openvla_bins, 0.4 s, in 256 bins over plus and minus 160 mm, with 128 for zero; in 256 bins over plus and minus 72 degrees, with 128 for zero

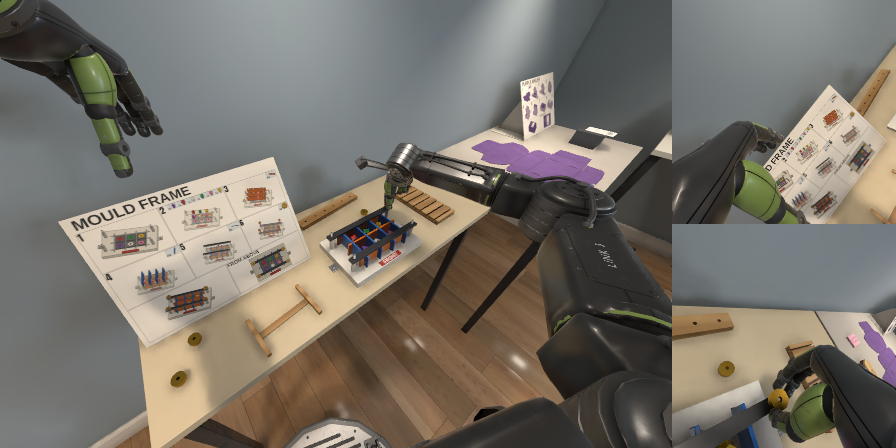R 169 -71 752, 0 74 67, 25 -65 72, 18, tips 14 28 124, 25 62 125, 6 61 125, -10 43 56, -22 42 51. L -245 -99 291, 0 74 68, 29 65 -70, 96, tips 15 12 123, 21 -106 124, 4 -106 125, -13 -107 122, -28 -104 102. Base. Camera 548, 0 -74 -68

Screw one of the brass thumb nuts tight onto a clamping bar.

128 127 128 128 174 170 8 128 128 128 128 128 128 128 128 128 128 128 128 128 128 128 127 128 128 128 128 128 255 128 128 128 128 128 128 128 128 128 128 128 128 128 128 128 128 128 128
